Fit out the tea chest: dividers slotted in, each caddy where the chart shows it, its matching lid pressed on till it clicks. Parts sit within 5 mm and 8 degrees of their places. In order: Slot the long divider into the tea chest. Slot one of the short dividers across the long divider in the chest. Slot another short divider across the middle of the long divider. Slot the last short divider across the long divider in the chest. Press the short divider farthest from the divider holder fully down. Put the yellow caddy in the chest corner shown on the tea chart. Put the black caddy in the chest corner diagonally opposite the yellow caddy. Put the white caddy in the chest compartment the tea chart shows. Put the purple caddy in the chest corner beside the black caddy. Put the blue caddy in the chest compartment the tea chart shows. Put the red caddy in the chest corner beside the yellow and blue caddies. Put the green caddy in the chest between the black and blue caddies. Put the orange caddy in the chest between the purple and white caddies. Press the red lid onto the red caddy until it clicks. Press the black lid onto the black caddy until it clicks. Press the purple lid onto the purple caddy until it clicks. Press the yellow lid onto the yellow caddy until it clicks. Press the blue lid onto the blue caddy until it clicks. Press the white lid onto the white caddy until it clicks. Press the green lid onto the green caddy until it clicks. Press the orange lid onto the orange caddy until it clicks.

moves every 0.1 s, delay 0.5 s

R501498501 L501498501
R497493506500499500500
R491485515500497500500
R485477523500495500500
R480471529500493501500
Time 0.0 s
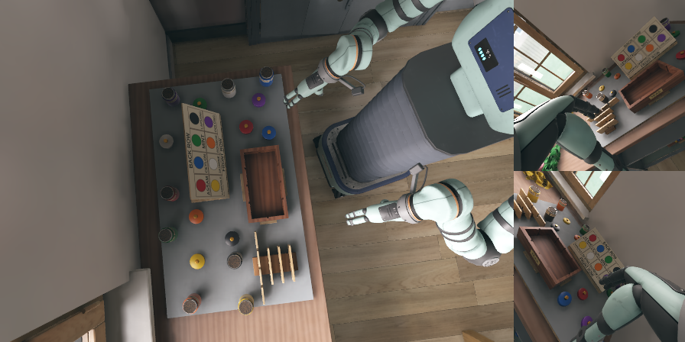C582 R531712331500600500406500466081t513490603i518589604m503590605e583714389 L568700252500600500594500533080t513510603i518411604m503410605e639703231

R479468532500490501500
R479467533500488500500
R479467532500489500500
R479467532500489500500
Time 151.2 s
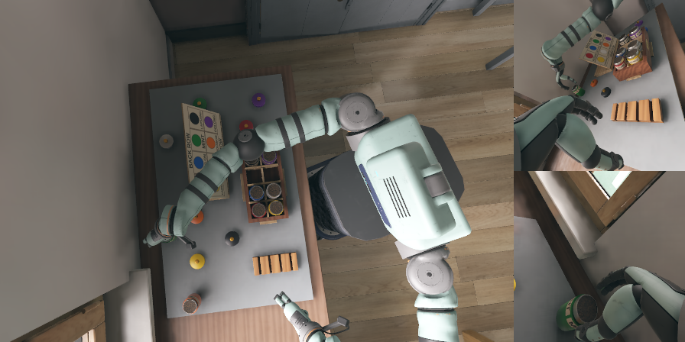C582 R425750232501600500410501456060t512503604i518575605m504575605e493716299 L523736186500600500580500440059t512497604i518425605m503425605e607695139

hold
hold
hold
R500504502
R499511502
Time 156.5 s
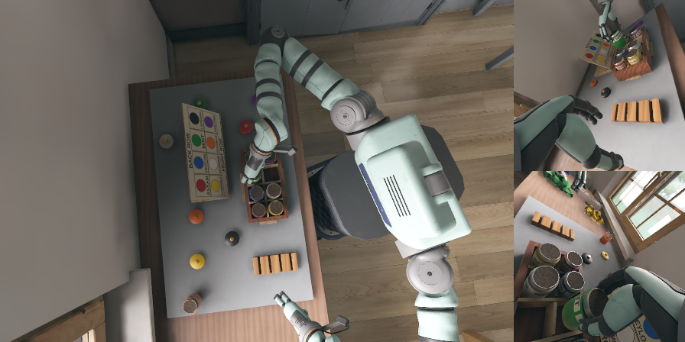C582 R495742282499600500444500417043t513511604i518567605m504567605e511712375 L523736187500600500580500440059t512497604i518425605m503425605e606695139

R501517501
R501515501e502517499
R501510500
R501506500
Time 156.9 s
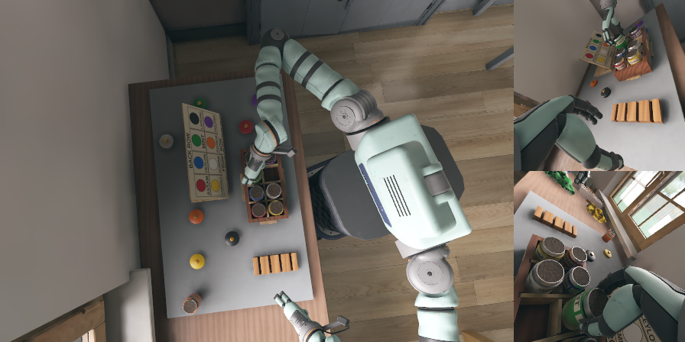C582 R495747282499600500444500417043t513511604i518567605m504567605e511715375 L523736187500600500580500440059t512497604i518425605m503425605e606695139

R501504500
hold
hold
Rt500513498i500492499m500495499 L487497499500498500500
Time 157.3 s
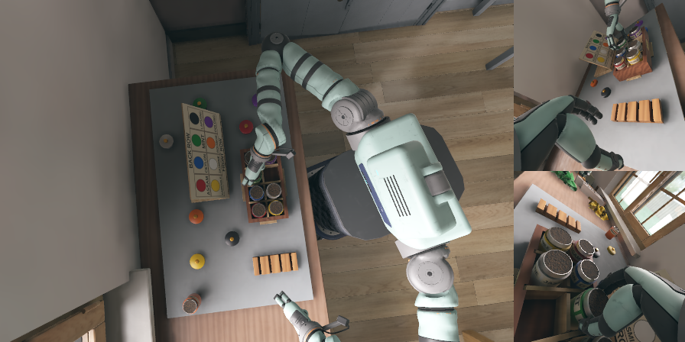C582 R495754282499600500444500417043t513511604i518567605m504567605e512721375 L523736187500600500580500440059t512497604i518425605m503425605e606695139

R500497501t500504500i500497500m500498500 L472496498500494500500
R500489501t500499500i500501500m500501500 L459496497500489500500
R500478500500498500500t500499500 L451495496499485500500
R497469499500488500500t500499500i500502500m500502500 L447496495499480501500
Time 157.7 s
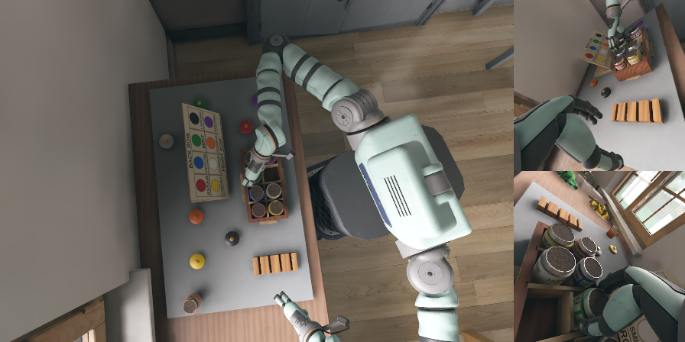C582 R496756282499600500444500417043t513511604i518567605m504567605e513723375 L523736187500600500580500440059t512497604i518425605m503425605e606695139

R493463498500478499500t500498500i500502500m500503500 L445497495500477501500
R488467495500471499500t500495500i500506500m500506500e489500488 L444497495500475501500
R482475493500467500500t500494500i500506500m500506500e483511479 L443499495499473502500
R477483491500466500500m500505500e479514473 L443502495499473502500
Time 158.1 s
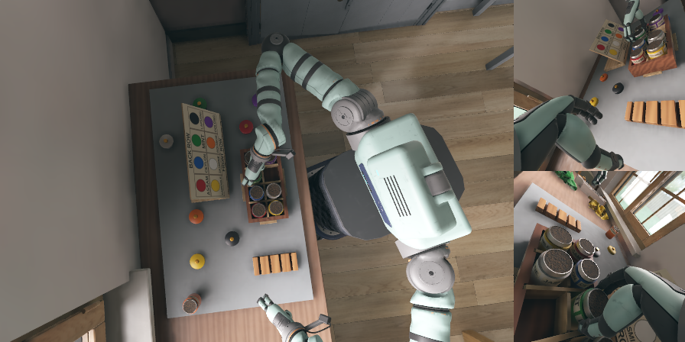C582 R495753282499600500444500417046t512510605i518568605m503567605e512721375 L509735185501600500586499450059t512497604i518425605m503425605e596697140

R474488490499466500500e477513466 L444505495499474501500
R471493489500467500500 L445508495499476501500
R469497488500472501500 L448512495499479502500
R474499489500482501500 L456519496499484502500
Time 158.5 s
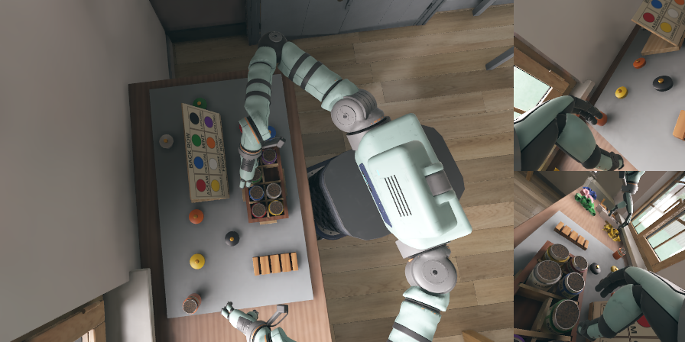C582 R491739280500600501476501403053t512507605i518572605m503572605e509716373 L484734183501600501598499483059t512497604i518425605m503425605e576698146

R481501492500492501500 L466524496499489502500
R490500496 L481523498499494502500
L494520499
L500511499499499501500
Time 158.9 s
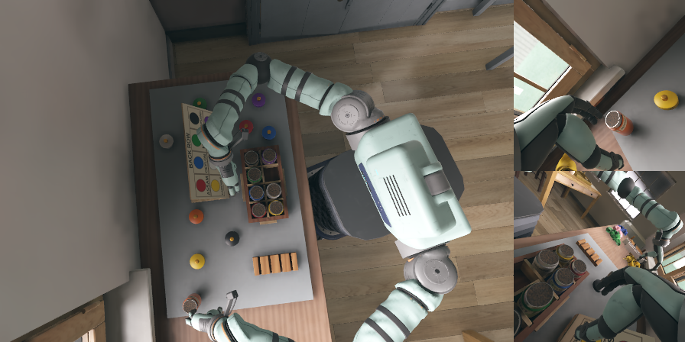C582 R478735276501600500527500404060t512503605i518575605m503575605e500721359 L459738180502600501598498520059t512497604i518425605m503425605e556698161

L502503499
hold
hold
hold
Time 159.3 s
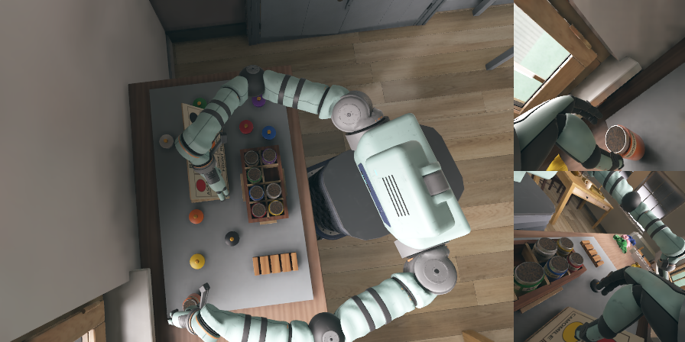C582 R470736273500600500538500408060t512503605i518575605m503575605e495721349 L446748179501600501594499533059t512497604i518425605m503425605e543704178

hold
R501498499 L504498501
R501498498
hold
hold
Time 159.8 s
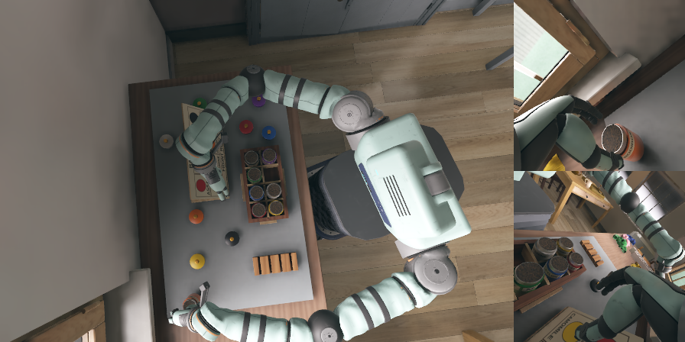C582 R470736273500600500538500408060t512503605i518575605m503575605e495721349 L446751178500600500594500534059t512497604i518425605m503425605e542706179

hold
L502504499
L501511498
L501514498
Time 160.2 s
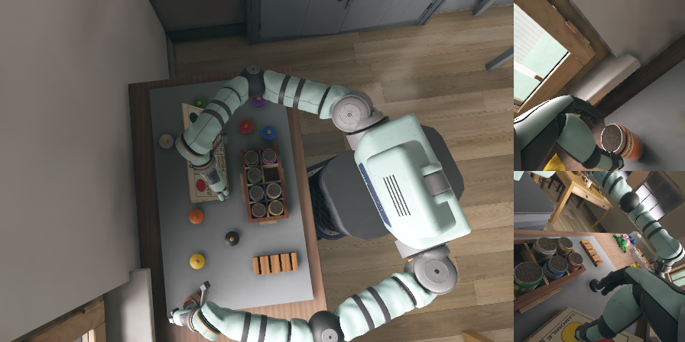C582 R470736272500600500538500408060t512503605i518575605m503575605e495721349 L446751179500600500594500534059t512497604i518425605m503425605e543706179

L502514500
L503510500
L503505500
L503502500
hold
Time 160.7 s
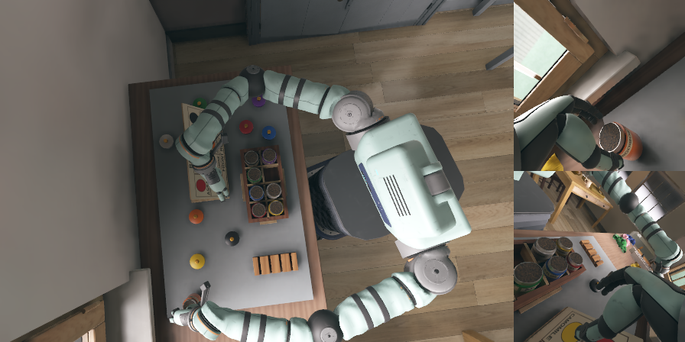C582 R470736272500600500538500407060t512503605i518575605m503575605e495721349 L446753178500600500594500534059t512497604i518425605m503425605e542708179

hold
hold
Lt500494500i500504500m500505500
hold
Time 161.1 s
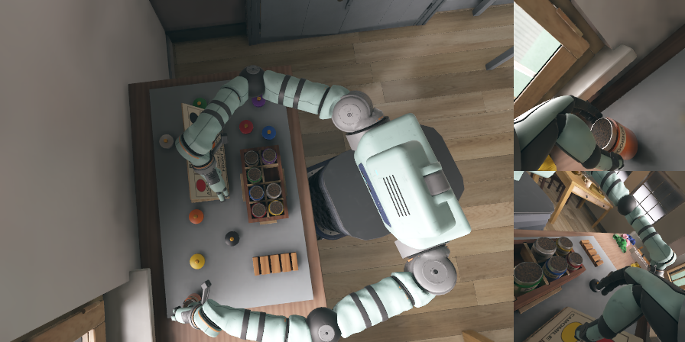C582 R470736272500600500538500408060t512503605i518575605m503575605e495721349 L445759178500600500594500534059t512497604i518425605m503425605e542711180

Lt500494500i500505500m500505500
Lt500495500i500505500m500505500
Lt500495500i500505500m500505500
Lt500495500i500505500m500505500
Lt501500500i500501500m500501500
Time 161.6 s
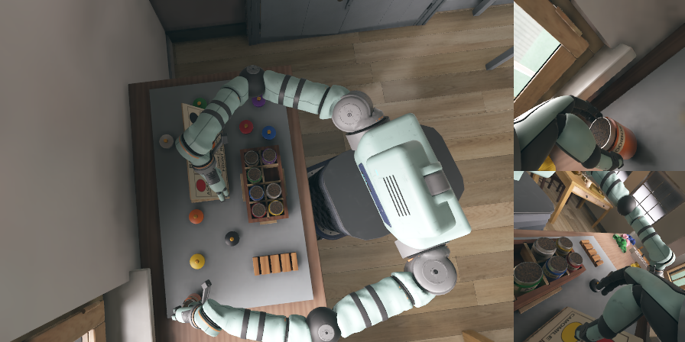C582 R470736272500600500538500407060t512503605i518575605m503575605e495721349 L445759178500600500594500534055t512495604i518426605m503427605e542711180

Lt501494500i500503500m500502500
Lt501487499i500507499m500503499
Lt501482498i500510499m500505499
L504492501
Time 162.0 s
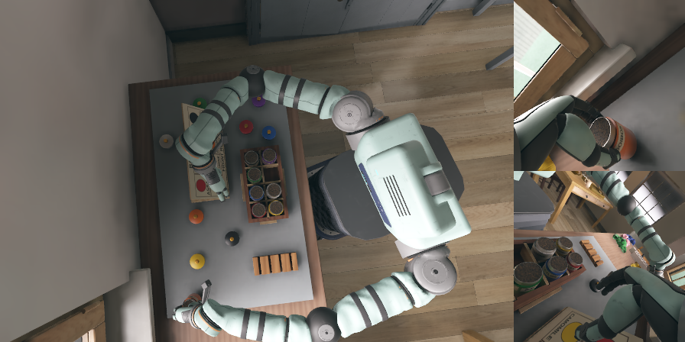C582 R470736272500600500538500408060t512503605i518575605m503575605e495721349 L445759178500600500594500534045t512490604i518432605m503433605e542711180

L507481503500501501500t501483497i499512498m501507498
L514471511500504501500e508483484
L526466521500506500500
L535469530500509499500
L539473537500511500500
